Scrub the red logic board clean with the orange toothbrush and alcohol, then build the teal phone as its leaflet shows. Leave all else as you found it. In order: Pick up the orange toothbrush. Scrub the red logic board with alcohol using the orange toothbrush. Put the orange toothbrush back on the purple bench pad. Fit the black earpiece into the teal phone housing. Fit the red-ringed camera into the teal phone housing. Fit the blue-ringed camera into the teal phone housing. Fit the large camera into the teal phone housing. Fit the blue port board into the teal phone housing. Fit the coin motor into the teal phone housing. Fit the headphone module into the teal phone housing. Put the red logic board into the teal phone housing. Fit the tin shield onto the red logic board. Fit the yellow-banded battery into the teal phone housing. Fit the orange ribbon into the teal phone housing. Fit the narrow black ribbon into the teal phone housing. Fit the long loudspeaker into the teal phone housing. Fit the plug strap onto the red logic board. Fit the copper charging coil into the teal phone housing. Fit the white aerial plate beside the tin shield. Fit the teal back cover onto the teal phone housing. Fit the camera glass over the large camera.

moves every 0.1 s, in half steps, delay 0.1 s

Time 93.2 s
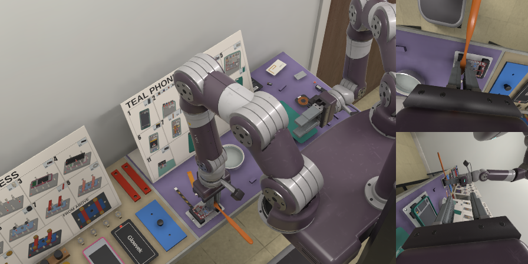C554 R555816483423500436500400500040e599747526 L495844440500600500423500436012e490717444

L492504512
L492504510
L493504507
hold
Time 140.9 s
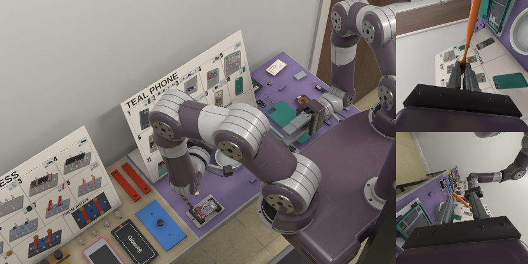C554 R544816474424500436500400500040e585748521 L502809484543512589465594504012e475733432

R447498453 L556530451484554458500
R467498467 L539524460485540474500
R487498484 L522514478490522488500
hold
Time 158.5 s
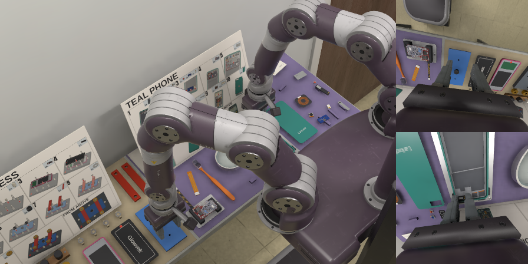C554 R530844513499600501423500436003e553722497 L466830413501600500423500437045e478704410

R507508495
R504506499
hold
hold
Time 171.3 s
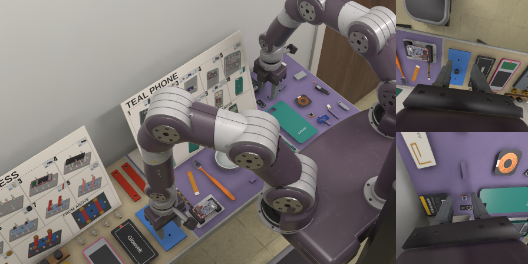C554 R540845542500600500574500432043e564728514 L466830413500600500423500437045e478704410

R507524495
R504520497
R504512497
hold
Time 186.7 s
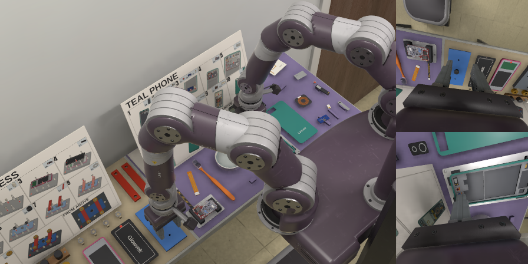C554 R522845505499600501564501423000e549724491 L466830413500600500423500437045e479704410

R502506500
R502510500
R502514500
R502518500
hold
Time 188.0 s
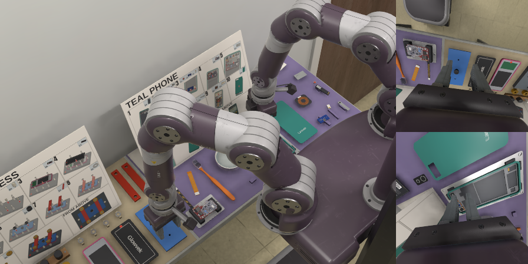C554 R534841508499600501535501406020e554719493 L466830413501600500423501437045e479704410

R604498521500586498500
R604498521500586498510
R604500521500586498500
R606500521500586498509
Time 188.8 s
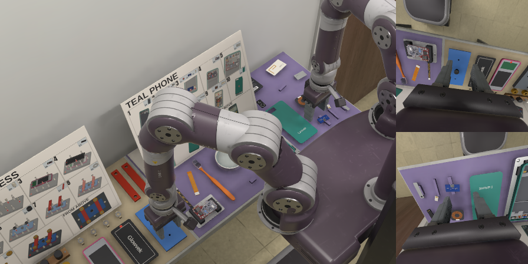C554 R577841518500600500422500437052e579714510 L466830413500600500423500437045e479704410

R518514501500516500500
hold
hold
hold
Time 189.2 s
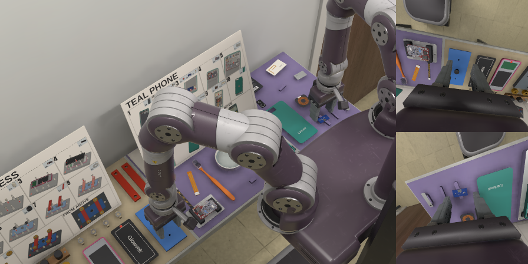C554 R580844518500600500416500446052e582716514 L466830413500600500423500437045e479704410

hold
hold
R506498497500500500497
R509498492
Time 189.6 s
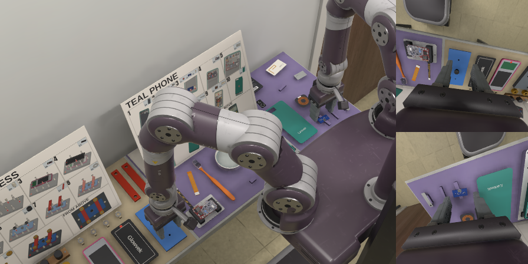C554 R580844518500600500416500446052e582716514 L466830413500600500423500437045e479704410

R508496488
R508496488500500500495
R508496488
R510496490
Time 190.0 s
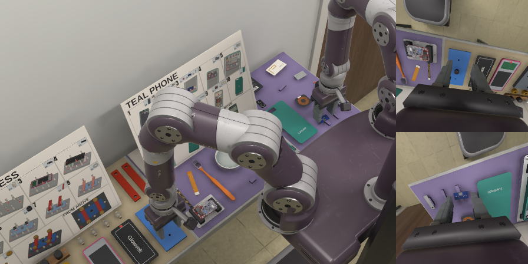C554 R582843516500600500416500446044e583716514 L466830413500600500423500437045e479704410

R510500490500502500500
R508504490
R505512493
R504520497500500500497
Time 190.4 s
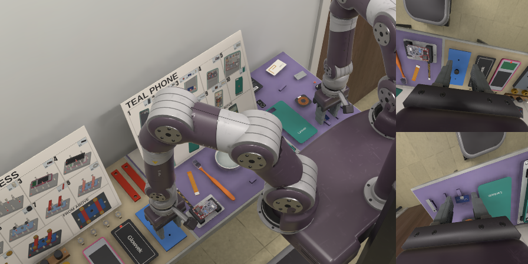C554 R583844514500600500415500447044e584716514 L466830413500600500423500437045e479704410

R502522500
R502520500
R500512500
hold
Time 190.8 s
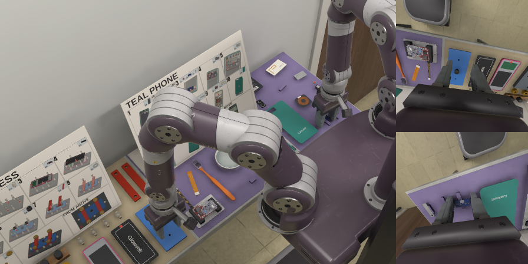C554 R584848514500600500415500447041e583721515 L466830413500600500423500437045e479704410

hold
hold
hold
R502498500500500500496
hold
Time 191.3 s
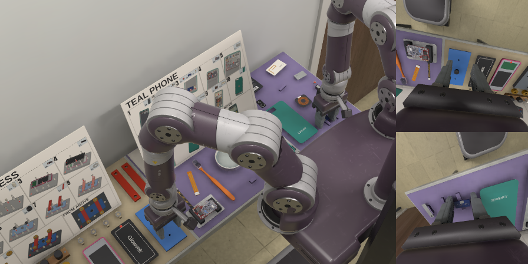C554 R583849514500600500415500447040e583721516 L466830413500600500423500437045e479704410

R502498500500500500496
hold
R502500498500500500496
hold
R502488498
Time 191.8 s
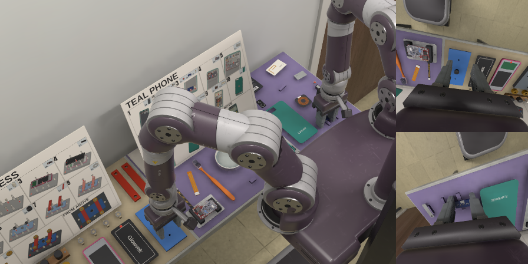C554 R583849514500600500415500447035e583721515 L466830413500600500423500437045e479704410

R500468498
R485462483500498500500
R455474455500494500500
R433488435500492500500
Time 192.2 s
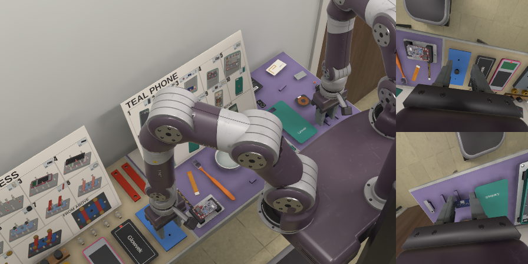C554 R581843511500600501416501446035e582716512 L467830413500600500423500437045e479704410

R426494428498492500500
R428496428498492502500
R428498428498492502500
R428498428498492502500
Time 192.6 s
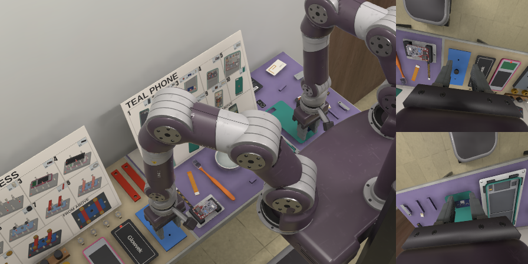C554 R564842496501600501419501441035e565714498 L466830413500600500423500437045e479704410

R428498430498492502500
R440504442498492502500
R460512463
R480514481
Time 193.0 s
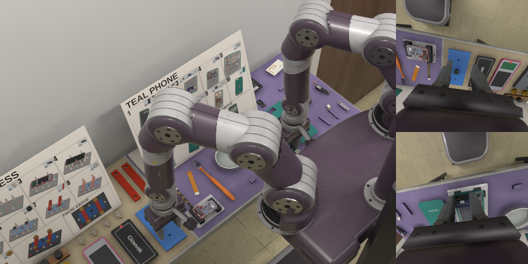C554 R550842482501600501423501437035e554714481 L466830413500600500423501437045e479704410

R495508493
hold
hold
hold
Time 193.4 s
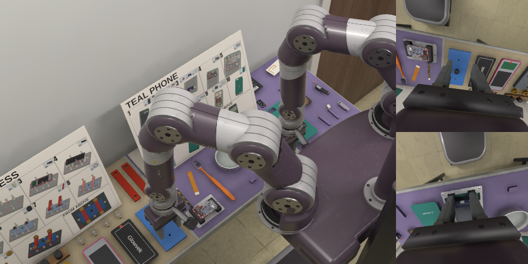C554 R548844480500600500423500437035e552716479 L466830413500600500423500437045e479704410

hold
R504504499
R506506497
R506504497
hold
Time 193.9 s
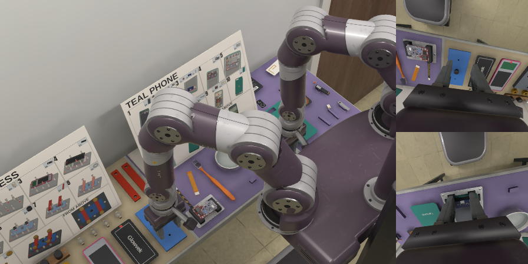C554 R549845480500600500423500437035e552717479 L466830413501600500423501437045e479704410

hold
hold
hold
R502498500500500500510
R504498499500500500505
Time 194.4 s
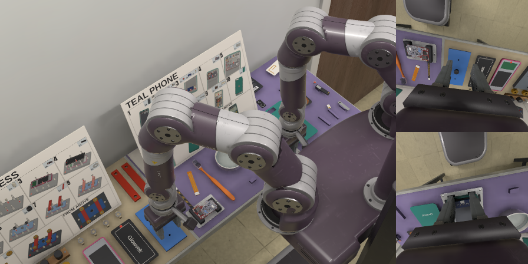C554 R549845480500600500423500437040e552717479 L466830413501600500423501437045e479704410

hold
hold
hold
R502496502
R500496502
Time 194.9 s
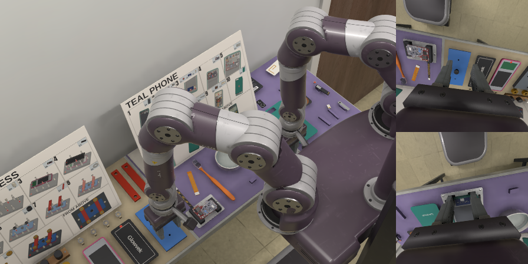C554 R549845480500600500423500437040e552717479 L466830413501600500423501437045e479704410

R499498504
R497498507500500500473
R494498511
R494500511500500500465
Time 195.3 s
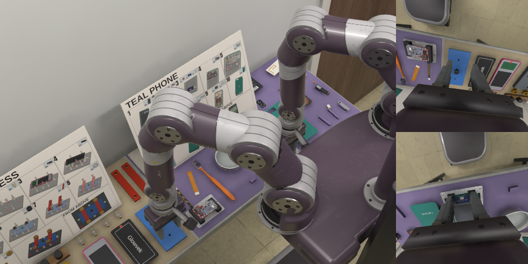C554 R548844481500600500423500436036e552717479 L466830413501600500423501437045e479704410

R496504509
R497506505
R500506502e489506506 Le502500500
R502504500e489506506
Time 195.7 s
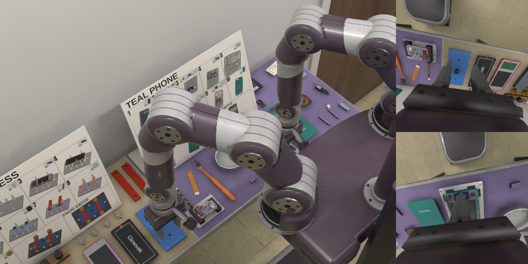C554 R546845483501600500423500436000e551718481 L466830413500600500423500437045e479704410

R502502500e494504503
hold
hold
R502506500
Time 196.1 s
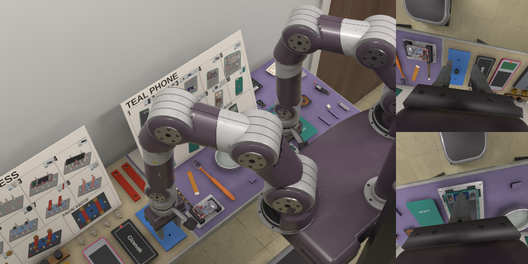C554 R546846483500600500423500436000e550718481 L466830413500600500423501437045e479704410

R502512500
R502516500
R502518500
hold
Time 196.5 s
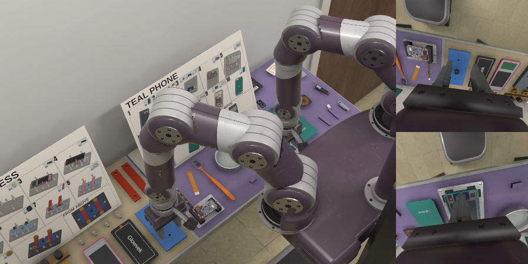C554 R546846483501600500423500436000e550719481 L466830413500600500423500437045e479704410

hold
hold
R504498501
R508482511500502502510
R522476541500512502508
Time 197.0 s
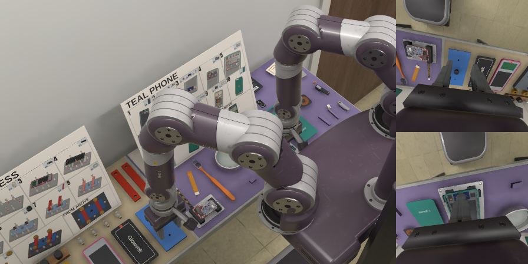C554 R546845483501600500423501436000e550719481 L466830413501600500423501437045e479704410

R536480573500524502500
R543490588500528500506
R543496592500528500512
R542498592500528500500
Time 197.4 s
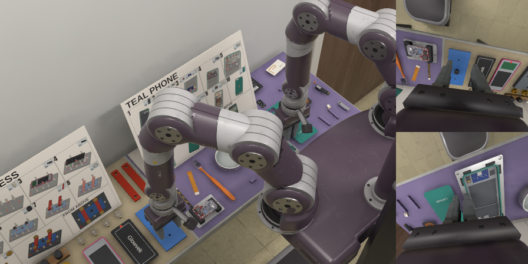C554 R554842499500600500413500450018e558715493 L466830413500600500423500437045e479704410

R541498590500530500506
R542498592500530500500
R542498594500528500506
R542498596502528500500
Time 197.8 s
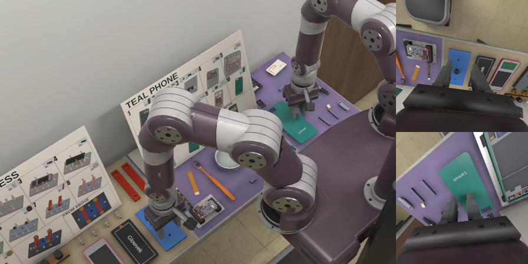C554 R562842519500600499405500470030e569716508 L466830413501600500423501437045e479704410

R542500596502530500506
R542498596502530500500
R544498594502528500506
R543498592502528500500
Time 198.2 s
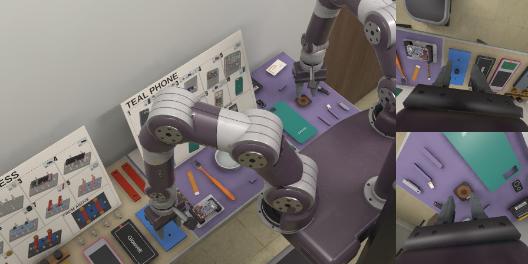C554 R571842540500600499400500491042e580718519 L466830413500600500423500437045e479704410

R538500586502526498500
R529508566502520498500
R517516537502512500500
R509510515
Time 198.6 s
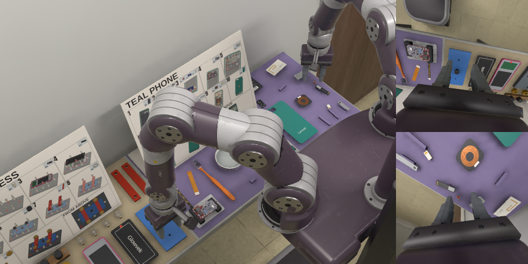C554 R578844556500600499400500508042e587723526 L466830413500600500423500437045e479704410

R503502504502502500503
hold
R500498500
hold
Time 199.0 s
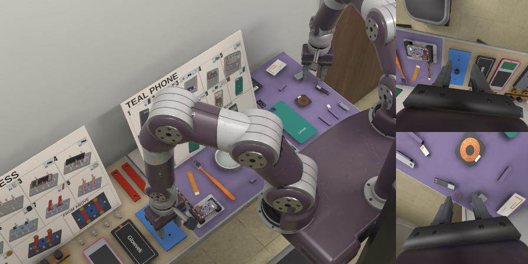C554 R579845557500600500400500509045e588725527 L466830413500600500423500437045e479704410

hold
hold
R510504498500500500473
R516508499
R512514500
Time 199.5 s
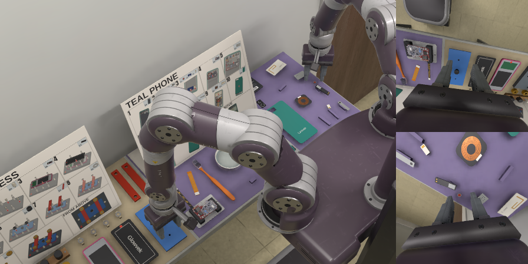C554 R580846557500600500400500509025e589725527 L466830413500600500423500437045e479704410

R506518499
R502520498
R500516500
hold
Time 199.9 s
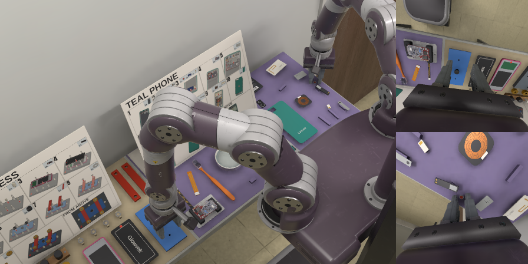C554 R581850557500600500400500509018e589728528 L466830413500600500423500437045e479704410

R502504498
hold
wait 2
R502502498
R502502498500500500496
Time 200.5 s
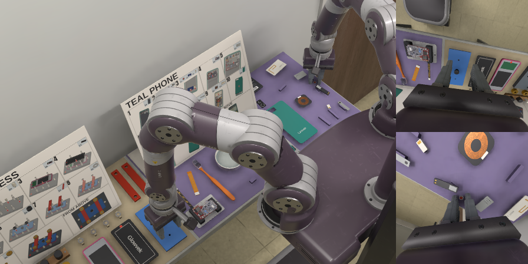C554 R581850557500600500400500509018e589729528 L466830413500600500423500437045e479704410

hold
hold
R502500498498500500496
hold
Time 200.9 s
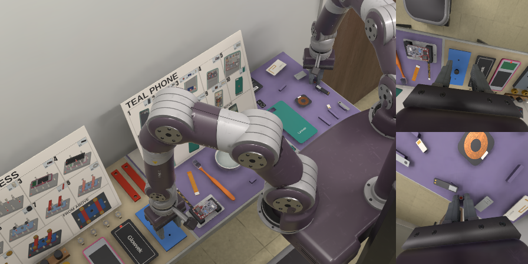C554 R581850557500600501400500509010e589729528 L466830413500600500423500437045e479704410

R502500500500500500497
hold
hold
R502498500
R502482498
